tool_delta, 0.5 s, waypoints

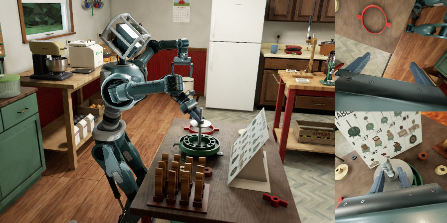R 190 598 1550, 65 65 -39, -52 1 -86, 36. L 102 457 1980, 0 100 0, -100 0 6, 110. Base. Camera 799, 1 34 94, 100 -2 0

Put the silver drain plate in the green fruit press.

R443501550500499500490 L500500500500501500500 B500500500
